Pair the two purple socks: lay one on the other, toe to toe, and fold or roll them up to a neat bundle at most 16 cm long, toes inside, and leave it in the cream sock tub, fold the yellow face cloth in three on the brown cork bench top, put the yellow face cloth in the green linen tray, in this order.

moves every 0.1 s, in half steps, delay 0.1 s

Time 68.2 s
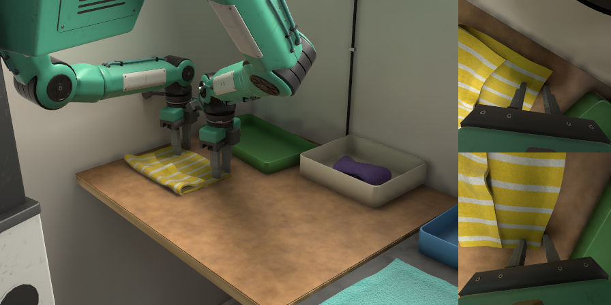C524 R494659572500600500553500585034e521567492 L466659607500600499553501585034e406588538

R496506490 L495506491
R495504486501500499490 L492504489501500499490
R493504484500500500490 L489504486500500500490
R495504486500500500493 L490504487500500500493
R495504486500500500493 L490504487500500500493
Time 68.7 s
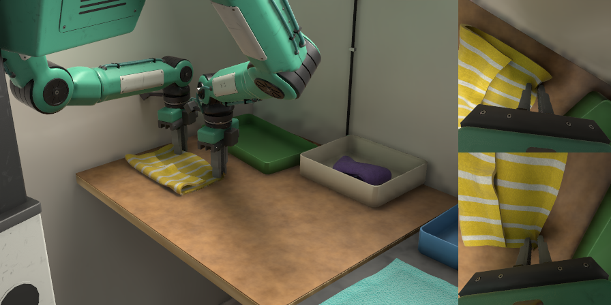C524 R492659571500600500553500585007e522568490 L465659605500600500553500585006e403590536

R496504487 L492504491
hold
R500504492
hold
hold
R496482487499500499500 L490482493
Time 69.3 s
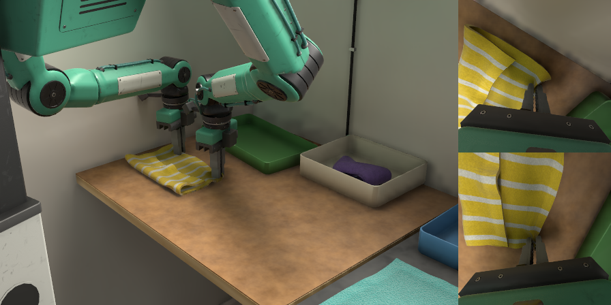C524 R492659570500600501553500585006e523569489 L464659604501600500553500585005e403590535

R489460483 L482460487
R479446478 L473444481
R471446470 L464446471
R460472461 L454472464
R453502457 L448500458
